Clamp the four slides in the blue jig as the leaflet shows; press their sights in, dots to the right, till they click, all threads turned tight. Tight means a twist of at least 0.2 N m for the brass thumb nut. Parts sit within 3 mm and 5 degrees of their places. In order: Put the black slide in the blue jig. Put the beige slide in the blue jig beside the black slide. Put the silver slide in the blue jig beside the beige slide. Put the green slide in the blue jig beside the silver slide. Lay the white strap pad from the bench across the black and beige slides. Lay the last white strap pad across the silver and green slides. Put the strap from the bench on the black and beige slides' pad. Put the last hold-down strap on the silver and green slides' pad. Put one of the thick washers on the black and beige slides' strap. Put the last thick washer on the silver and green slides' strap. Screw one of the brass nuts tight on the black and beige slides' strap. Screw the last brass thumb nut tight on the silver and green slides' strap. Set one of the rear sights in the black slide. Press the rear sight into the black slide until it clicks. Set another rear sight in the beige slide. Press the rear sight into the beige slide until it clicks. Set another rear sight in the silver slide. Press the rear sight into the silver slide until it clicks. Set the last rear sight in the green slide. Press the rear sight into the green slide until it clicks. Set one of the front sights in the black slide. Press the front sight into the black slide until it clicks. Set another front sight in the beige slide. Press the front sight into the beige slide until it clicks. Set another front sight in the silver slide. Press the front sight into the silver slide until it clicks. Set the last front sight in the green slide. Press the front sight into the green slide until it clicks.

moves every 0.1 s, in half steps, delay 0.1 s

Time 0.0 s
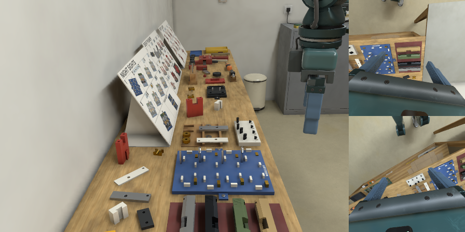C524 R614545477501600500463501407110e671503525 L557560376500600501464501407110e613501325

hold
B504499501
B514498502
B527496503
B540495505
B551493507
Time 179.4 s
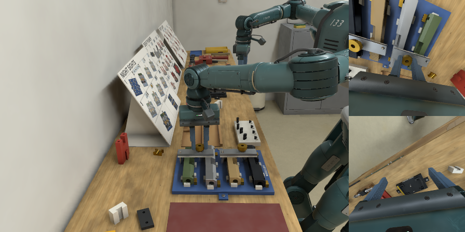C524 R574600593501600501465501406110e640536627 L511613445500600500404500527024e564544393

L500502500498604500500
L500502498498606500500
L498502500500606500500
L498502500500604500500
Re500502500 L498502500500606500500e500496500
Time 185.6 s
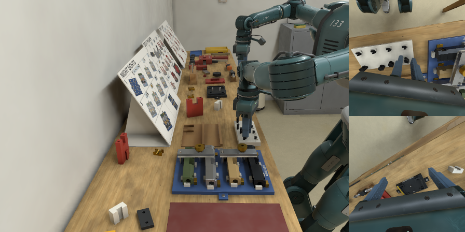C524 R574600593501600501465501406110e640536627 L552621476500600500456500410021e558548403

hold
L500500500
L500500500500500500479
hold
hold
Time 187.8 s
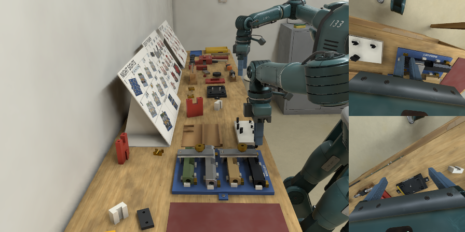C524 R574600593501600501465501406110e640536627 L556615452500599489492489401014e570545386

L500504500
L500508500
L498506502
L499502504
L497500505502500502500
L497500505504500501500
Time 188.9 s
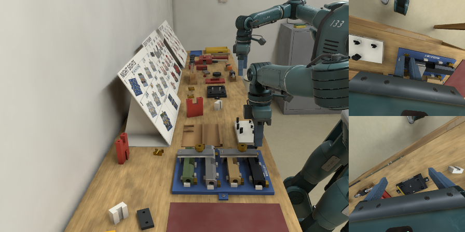C524 R574600593501600501465501406110e640536627 L556616452500600497493497400014e574546382

L498506500
L498508500
L500508500
hold
hold
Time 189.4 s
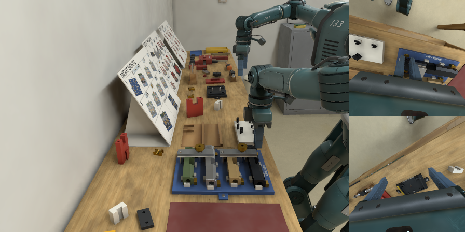C524 R574600593501600501465501406110e640536627 L556618452500600499492499400014e575547381

hold
L500500500500500500510
L500500500500500500504
hold
hold
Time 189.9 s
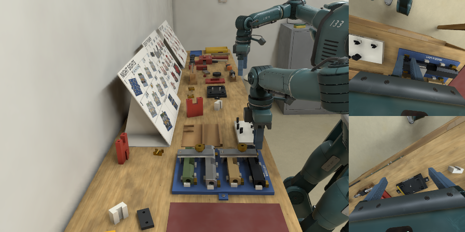C524 R574600593501600501465501406110e640536627 L556618452500600499492499400018e575547381

L500500502
L504494510
L507492519
L507500519
L507512515
L503516508
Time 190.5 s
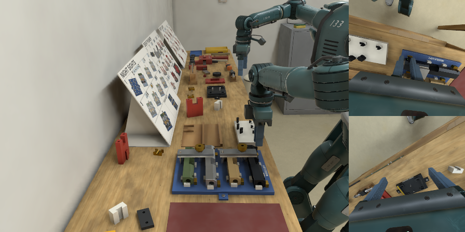C524 R574600593501600501465501406110e640536627 L557618456500600499492499400018e572547384

L500512502
L500506500
hold
hold
L502512500
L502522500
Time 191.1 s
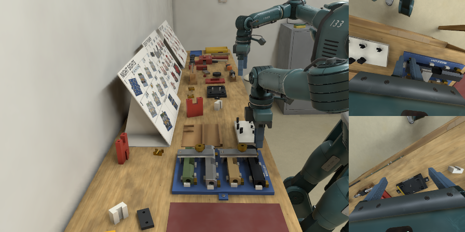C524 R574600593501600501465501406110e640536627 L557619456500600499493499400018e571548384

L502530500e496502503
L502536498e497506505
hold
L502536498
hold
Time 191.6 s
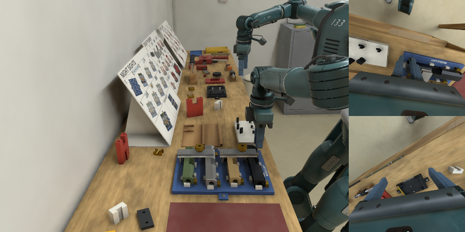C524 R574600594501600501465501406110e640536627 L557620456497600498493498400018e571547385

L502534498
L502520500
L502506500
L502504500
hold
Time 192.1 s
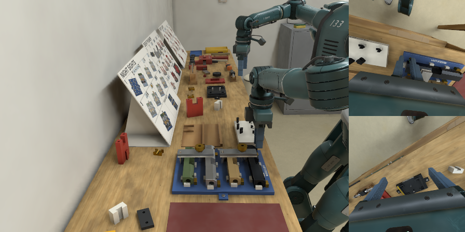C524 R574600593501600501465501406110e640536627 L557620456499600499492498400018e571547385

hold
hold
L499480506502502498500
L498460523502506498503
L487464565500518500500
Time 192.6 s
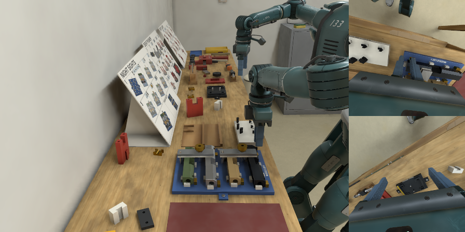C524 R574600593501600501465501406110e640536627 L557615458500600500491500400021e570545386

L479484605500528500500
L478498621500530500500
L480504611500526500500e443500607
L487514577500520500500e465504577
L491522544502512500500e483508543
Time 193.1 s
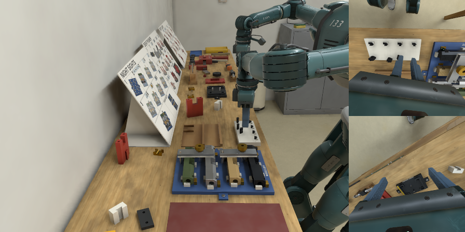C524 R574600594501600501465501406110e640535627 L552614485500600499468499405021e554545411

L497518519
hold
hold
hold
L498510498500502500500
L498520498
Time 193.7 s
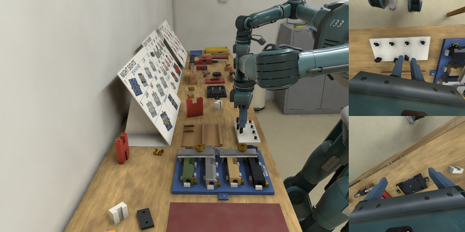C524 R574600593501600501465501406110e640535627 L552617488500600500465500406021e553546414

L500522500
L502516500
L500510500500502502500
hold
L500500500500500500500
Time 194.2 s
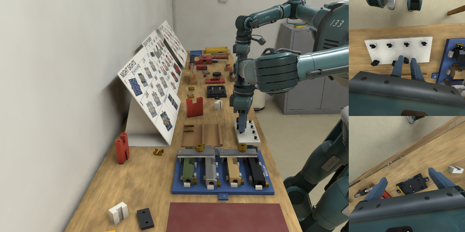C524 R574600593501600501465501406110e640536627 L552621487500600500464500407021e553548414

L500500500500500500479
L500500500
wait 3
L500500500
hold
hold
L500480500
